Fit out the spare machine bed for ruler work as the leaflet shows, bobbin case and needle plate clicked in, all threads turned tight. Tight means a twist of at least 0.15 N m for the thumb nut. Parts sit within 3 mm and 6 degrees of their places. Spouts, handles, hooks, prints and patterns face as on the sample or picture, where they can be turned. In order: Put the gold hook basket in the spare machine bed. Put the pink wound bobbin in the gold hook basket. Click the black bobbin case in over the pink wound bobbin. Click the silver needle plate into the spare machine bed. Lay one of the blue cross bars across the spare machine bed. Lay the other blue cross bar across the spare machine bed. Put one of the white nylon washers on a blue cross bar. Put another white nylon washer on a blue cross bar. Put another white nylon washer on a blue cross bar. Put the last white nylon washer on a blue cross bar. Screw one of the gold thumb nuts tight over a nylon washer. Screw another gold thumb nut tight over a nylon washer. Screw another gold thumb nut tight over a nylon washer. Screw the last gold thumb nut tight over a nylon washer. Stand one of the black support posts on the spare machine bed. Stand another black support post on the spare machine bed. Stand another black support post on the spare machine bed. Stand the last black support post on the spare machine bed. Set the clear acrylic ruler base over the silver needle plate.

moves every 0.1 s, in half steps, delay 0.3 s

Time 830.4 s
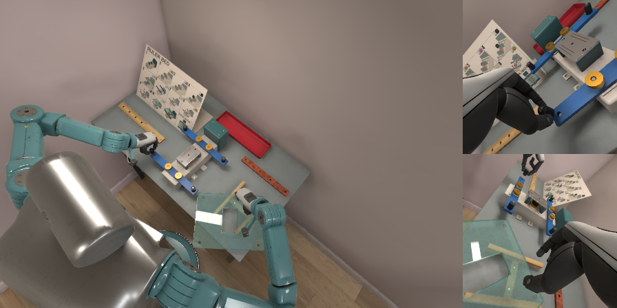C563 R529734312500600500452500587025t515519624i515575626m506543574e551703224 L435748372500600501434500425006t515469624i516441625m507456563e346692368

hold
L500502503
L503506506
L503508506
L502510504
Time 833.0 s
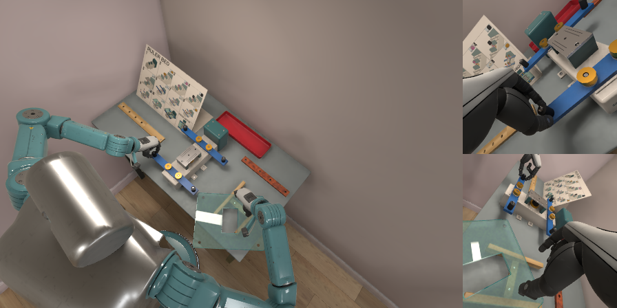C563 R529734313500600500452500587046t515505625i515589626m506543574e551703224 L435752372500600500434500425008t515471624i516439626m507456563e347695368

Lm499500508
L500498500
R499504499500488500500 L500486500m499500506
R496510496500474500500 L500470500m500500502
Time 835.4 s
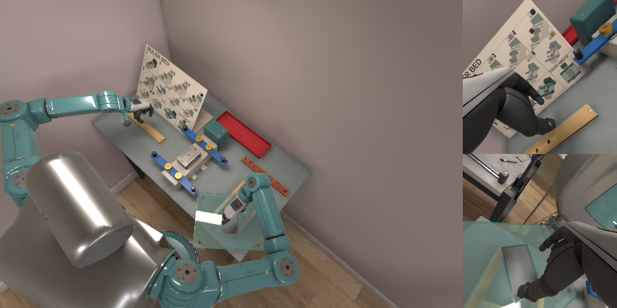C563 R521755306500600500427500432048t515503625i515590626m506543574e553702259 L424739409500600500434500425019t515477625i515430626m506457574e339684366

R497506497500484500500e502488513
hold
R500500500
R500500500500500500500
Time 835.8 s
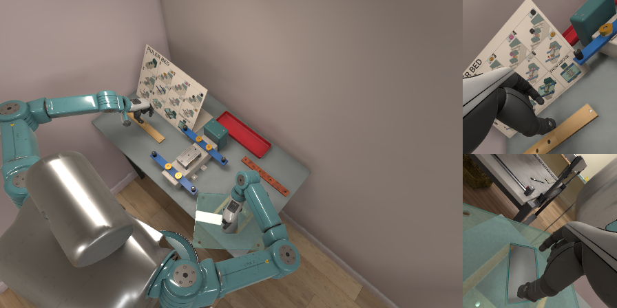C563 R520758305500600500445500416048t515503625i515590626m506543574e553699263 L424739409500600500434500425019t515477625i515430626m506457574e339684366

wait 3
R500508500
R500526500
R500538500
R500538500
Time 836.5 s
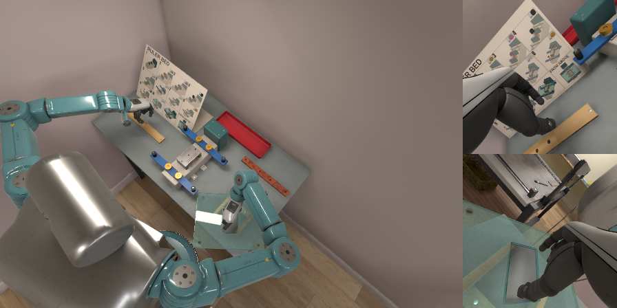C563 R520758305500600500448500415048t515503625i515590626m506543574e553699264 L424739409500600500434500425019t515477625i515430626m506457574e339684366

R500528500
hold
R500504500
hold
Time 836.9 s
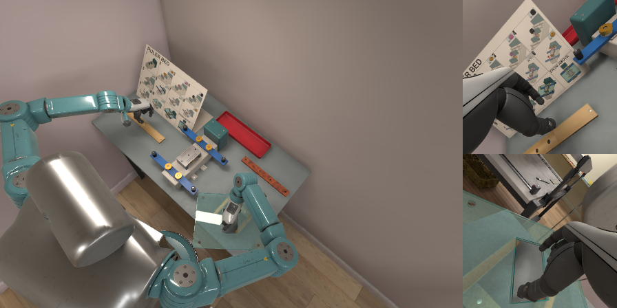C563 R520764305500600500448500415048t515503625i515590626m506543574e552701264 L424739409500600500434500425019t515477625i515430626m506457574e339684366

hold
Rt500498500i500503500
Rt500492500i500509500
Rt500490500i500510500
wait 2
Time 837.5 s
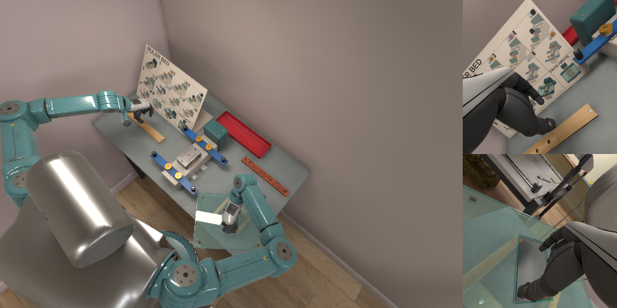C563 R520766305500600500448500415049t515503625i515590626m506543574e551702264 L424739409500600500434500425019t515477625i515430626m506457574e339684366

Rt499494498i500505498
Rt499493498i500506498
R503500506501506501500t500499500i500501500
R508500512501514501500t500504501i500496501m500500497
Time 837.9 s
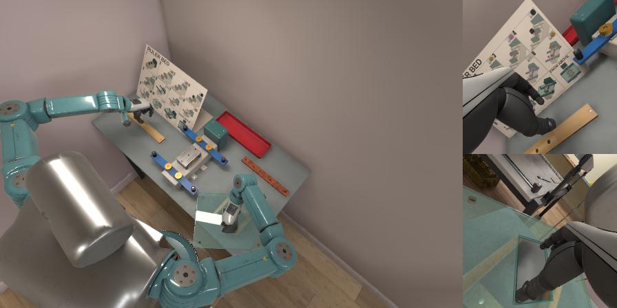C563 R520766305500600500448500415057t515498626i515596626m506543574e551702264 L424739409500600500434500425019t515477625i515430626m506457574e339684366

R515500522501524499500t500502500i500498501
R521500527500532500500m500500497
R523500532500538500500t501490498i500507499m500500503
R524500533500540500500t501487498i500508498
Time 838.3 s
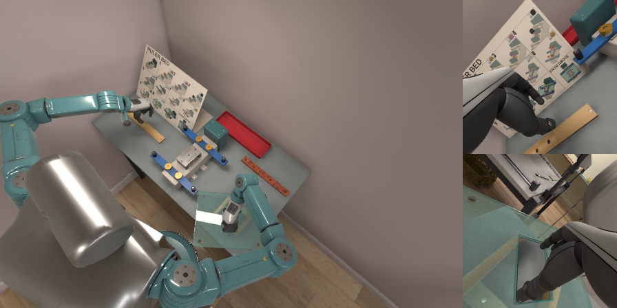C563 R521766306500600500442500419053t515500626i515595627m506543572e552702264 L424739409500600500434500425019t515477625i515430626m506457574e339684366

R523500534500540500500t501487497i499508497
R523500534500540500500t501490497i500508497
R521500530501538499500t501489497i499509497
R521500527501536499500t501489497i499511496
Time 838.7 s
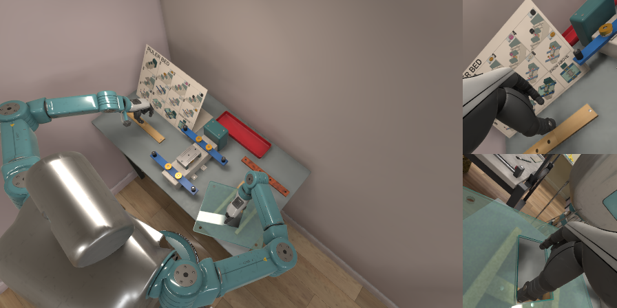C563 R525766312500600500424500435057t515498626i515596627m506543573e551702264 L424739409500600500434500425019t515477625i515430626m506457574e339684366

R518500522500528500500i499512496
R512500516500520500500t501489497i499513495
R506500508t501488497i500514495
R503500503500504500500i500515494
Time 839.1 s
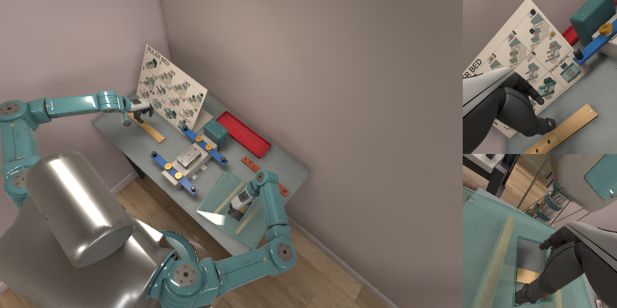C563 R530766319500600500408500460058t515496625i515595627m506543574e551702265 L424739409500600500434500425019t515477625i515430626m506457574e339684366

Rt501487497i500516494
Rt500486496i499517493
Ri500518493
Rt500497499i500507497 Lt500503500i500496500
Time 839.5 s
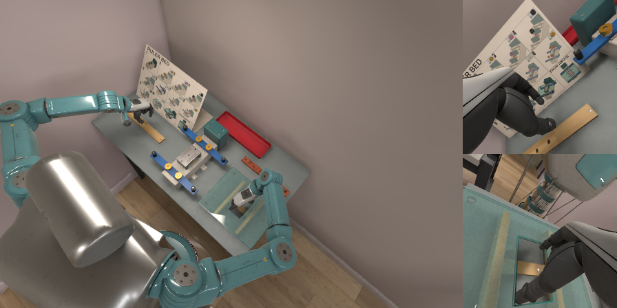C563 R531766321500600500406500466058t515496625i515595627m506543574e551702265 L424739409500600500434500425019t515477625i515430626m506457574e339684366

Rt499506499i500498498 Lt500509500i500491500
Rt499507499i500495498 Lt500514500i500486500
Rt500502500i500494499 Lt500516500i500485500
Rt500503500i500498500 Li500489500
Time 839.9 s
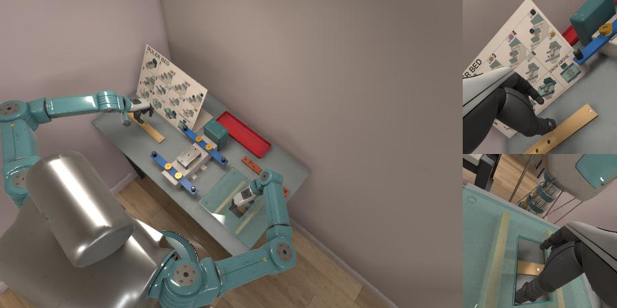C563 R531766321500600500406500467057t516497625i515595627m506543574e551702265 L424739409500600500434500425021t515478625i515428626m506457574e339684366

Rt500505500i500495500
Rt501520499i501481499m500500497
Rt500500499i500500499m500501500
R500494500t500496500i500506500m500500501e504490498 L506494497499500499500
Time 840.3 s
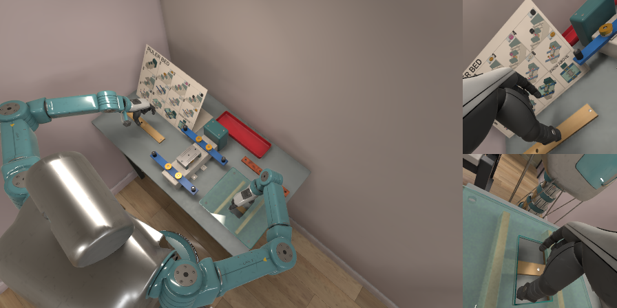C563 R531766321500600500406500467048t515503625i515589626m506543574e551702265 L424739409500600500434500425046t515495625i515411626m506457574e339684366

R500482500500502500500 L518480486497500497500
R501472499499508499500 L536472473494500495500e515490511
R504476496496522499500 L555478455492500490500e526494516
R510484492493536499500 L572486441491500489500
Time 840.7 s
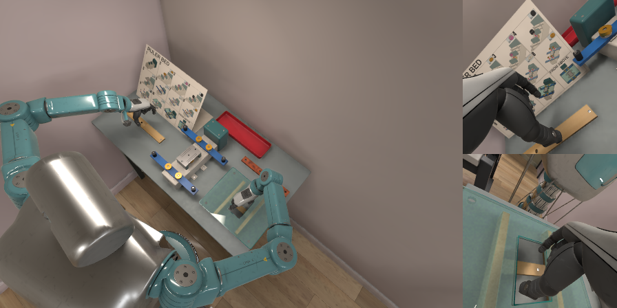C563 R531765321500600500406500467044t515506624i515588625m506544574e551702265 L425738408501600499434500425047t515496625i515411626m506457574e339684366

R516488488490544499500 L579494437491500489500
R521490486490548499500 L581500435491500489500
R522494485490550499500 L581504435490500488500
R523496483490552502500 L581508435490500488500
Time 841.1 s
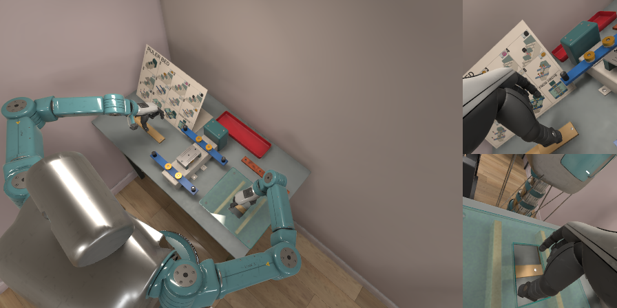C563 R533761319501600495401500489047t515504625i515589625m506543575e554699259 L440734397508599493434500425047t515496625i515411626m506457574e347684370

R523496483489552503500 L581512435490500488500e563524514
R523498483490550505500 L581516435490500488500e564524510
R523498483492550503500 L579518437490500488500
R523498483492550503500 L579520437491498489500
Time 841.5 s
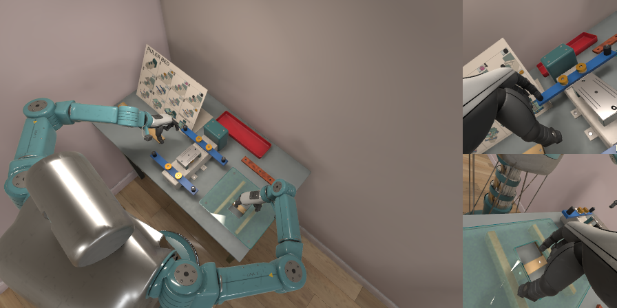C563 R537759316498599489402501522047t515504625i515589625m506543575e556698253 L455735384515598487434500425047t515496625i515411626m506457574e356689373

R523500483492550506500 L578524438491498489500
R525500482492550506500 L578526438490500488500
R525500482493550507500 L578530438490500488500e566540487
R525500482493550507500 L575534438490500488500e566540481
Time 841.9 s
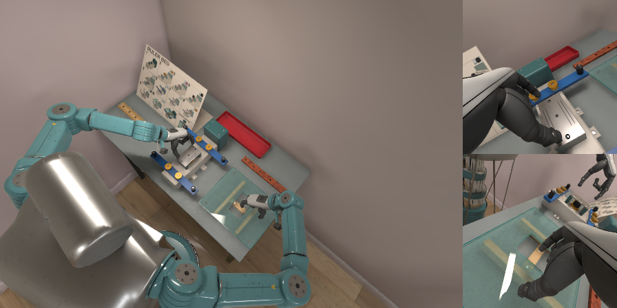C563 R543759312488598484420501560047t515504625i515589625m506543575e557694241 L474740369524595479435500424047t515496625i515411626m506457574e374697374

R525500482495550509500 L572542441492500488500e561544475
R525500479495552509500 L567548447492500488500
R525502479496552510500 L556554454491500489500
R523500481496550510500 L542554465492498490500
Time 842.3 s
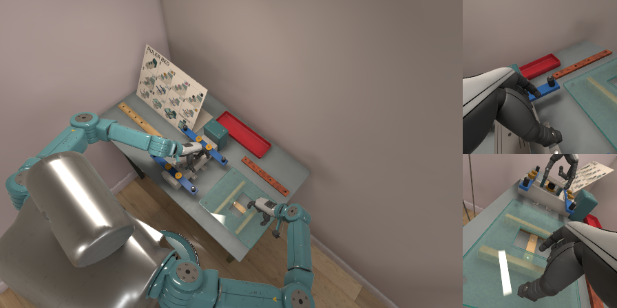C563 R547759308477596485447500585047t515504625i515589625m506543575e557691232 L491747356532590472435500424047t515496625i515411626m506457574e388706370

R523502481496550510500 L525550479495498493500
R525502479499550510500 L511538491497500494500
R523502478501550511500
R523502478501550511500 L500504500
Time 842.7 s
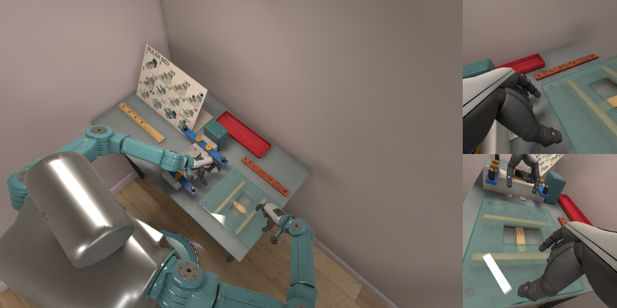C563 R551759305467594492477501597047t515504625i515589625m506543575e556687225 L500756348538587468435500424047t515496625i515411626m506457574e394713365

R523502478502550510500
R523502478502550510500
R522502479503550508500
R519504479503550508500
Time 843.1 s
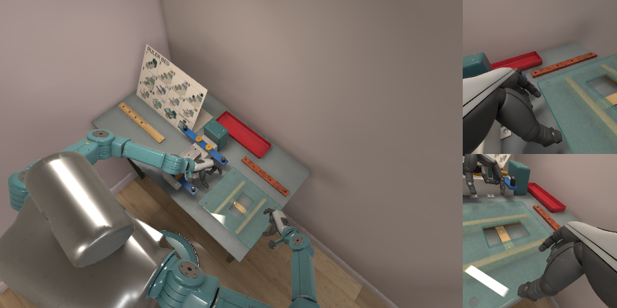C563 R556759301459591505514500599047t515504625i515589625m506543575e554680217 L501760348539586467435500424047t515496625i515411626m506457574e394717362

R518502481503546508500
R516502482505538507500
R512502487504528504500
R508502491503520503500
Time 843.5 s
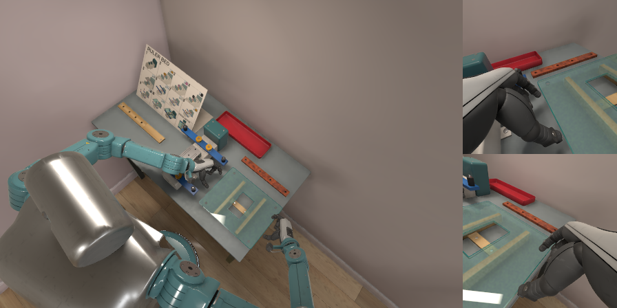C563 R561760296458587525552501585047t515504625i515589625m506543575e552673211 L501760348539586467435500424047t515496625i515411626m506457574e394717362

hold
hold
hold
R500510497500500500500 L500510500
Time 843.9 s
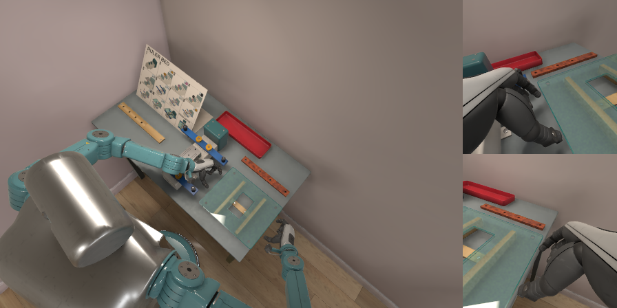C563 R563760295461586533565500576047t515504625i515589625m506543575e551671209 L501760348539586467435500424047t515496625i515411626m506457574e394717362

R499520499500502500500 L499520501
R499520501 L499522499
R497518500 L501518499
R499518499e499520499 L501518499e501504496
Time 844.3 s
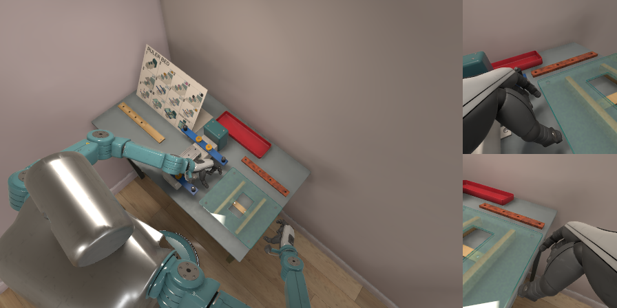C563 R563761294461586533565500576047t515504625i515589625m506543575e551672209 L501761348539586467435500424047t515496625i515411626m506457574e394717362

R500518500e499522499 L500518500e501504496
R499518501e497518503 L501518499
R497520503e500514506 L503524497
R499514501 L503520497
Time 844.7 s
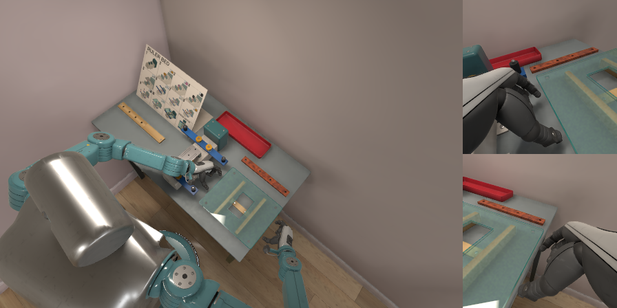C563 R563765294461586533565500576047t515504625i515589625m506543575e551675209 L501765348539586467435500424047t515496625i515411626m506457574e394719361

hold
hold
hold
hold
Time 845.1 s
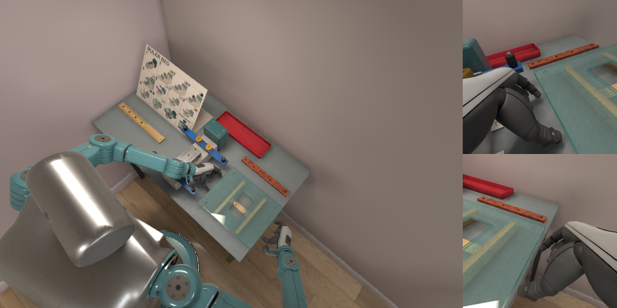C563 R562768295461586533565500576047t515504625i515589625m506543575e551679210 L501769347539586467435500424047t515496625i515411626m506457574e395721360

R496500504 L506500497
R490500508 L508500494
hold
hold
L501500499
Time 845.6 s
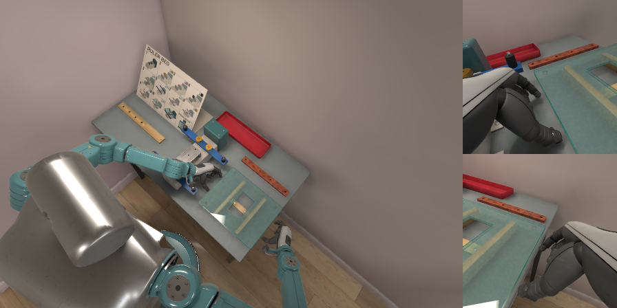C563 R562768295461586533565500576047t515504625i515589625m506543575e551679210 L502769347539586467435500424047t515496625i515411626m506457574e395721359

hold
hold
R504494501
R506488503t500500499
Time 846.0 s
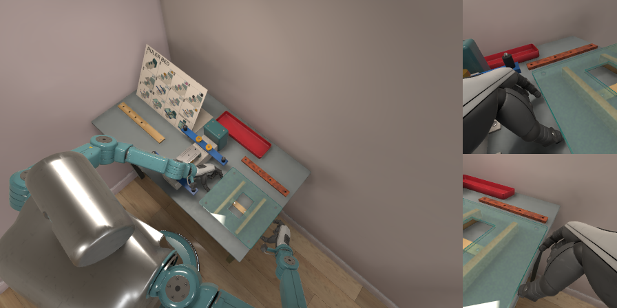C563 R561768296461586533565500576047t515504625i515589625m506543575e551679210 L502769346539586467435500424047t515496625i515411626m506457574e396721359

R507484504
R507482504
R509482502
R507482504t500500501
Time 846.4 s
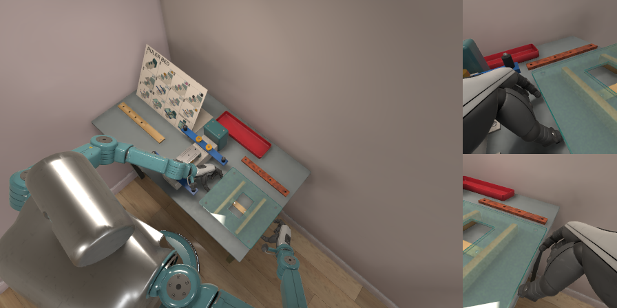C563 R562766296461586534565500576047t515504624i515589625m506543575e551678210 L502769346539586467435500424047t515496625i515411626m506457574e396721359

R513476506
R525454512
R535440513
R530444511
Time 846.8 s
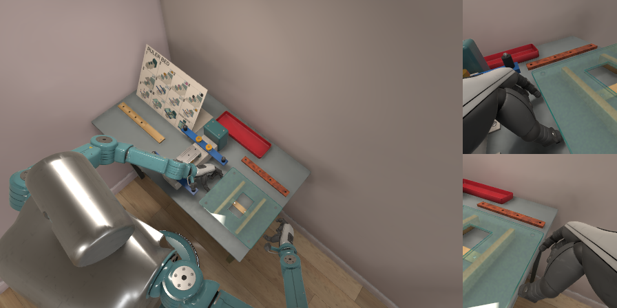C563 R564763297461586534565500576047t515504624i515589625m506543575e551676210 L502769346539586467435500424047t515496625i515411626m506457574e396721359

R522460509
R510480504
hold
hold
